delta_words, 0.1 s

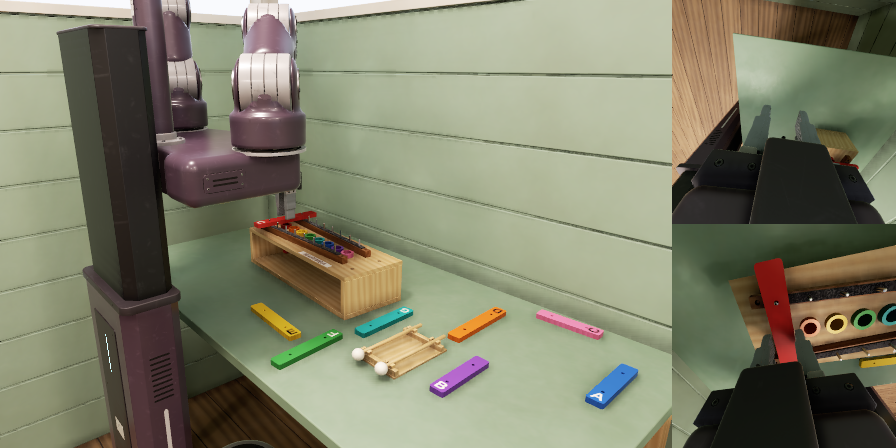R -140 390 1361, 0 100 2, 60 1 -80, 32. L -464 282 1429, 0 100 0, 80 0 59, 37. Base. Camera 1298, 0 30 95, 100 0 0

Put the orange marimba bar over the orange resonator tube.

R right 7 up 24 near 6 tipaway 0 L right 0 tipaway 0 B500500500
